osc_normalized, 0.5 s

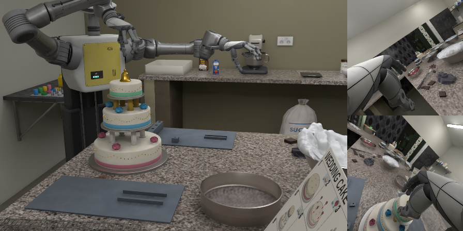R 573 -148 407, 21 0 -98, 98 4 21, 42, tips 14 22 134, 26 80 136, 7 79 135, -11 43 71. L 750 396 323, 55 16 -82, -79 -21 -57, 89, tips 10 2 134, 26 -104 135, 7 -103 136, -11 -43 72. Base. Camera 1792 -1016 547, -72 65 -26, 67 74 -1

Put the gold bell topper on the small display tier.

[-0.107, 0.104, -0.010, 0.008, -0.064, -0.004, 0.20, 0.000, 0.000, 0.000, 0.000, 0.000, 0.000, 0.000, 0.000, 0.000, 0.000, 0.000, 0.000, 0.001, 0.003, -0.002, 0.000, 0.000, 0.000, -0.72, 0.000, 0.000, 0.000, 0.000, 0.000, 0.000, 0.000, 0.000, 0.000, 0.000, 0.000, 0.000, 0.000, 0.000, 0.000]
